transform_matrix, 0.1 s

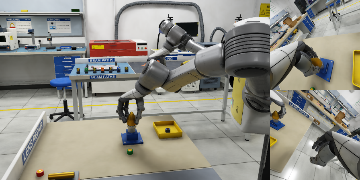R 510 -81 1012, 0 0 -100, 97 25 0, 30, tips 15 28 134, 25 74 135, 7 74 135, -11 75 131. L 568 250 908, 0 0 -100, -91 41 0, 29, tips 15 -29 134, 25 -74 136, 6 -74 135, -11 -68 131. Camera 395 1100 1282, 18 -94 -28, -98 -18 0
right matrix: -0.246 0.969 0.001 0.510 0.969 0.246 0.000 -0.081 0.000 0.001 -1.000 1.012; gripper: 0.030; thumb: 0.015 0.028 0.134; index: 0.025 0.074 0.135; middle: 0.007 0.074 0.135; ring: -0.011 0.075 0.131
left matrix: -0.412 -0.911 -0.002 0.568 -0.911 0.412 0.003 0.250 -0.002 0.003 -1.000 0.908; gripper: 0.029; thumb: 0.015 -0.029 0.134; index: 0.025 -0.074 0.136; middle: 0.006 -0.074 0.135; ring: -0.011 -0.068 0.131

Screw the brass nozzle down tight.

right matrix: -0.247 0.969 0.001 0.510 0.969 0.247 0.000 -0.081 -0.001 0.000 -1.000 1.012
left matrix: -0.697 -0.717 -0.002 0.569 -0.717 0.697 0.004 0.250 -0.001 0.005 -1.000 0.908; gripper: 0.014; thumb: 0.017 -0.054 0.126; index: 0.023 -0.057 0.131; middle: 0.006 -0.065 0.132; ring: -0.011 -0.069 0.131
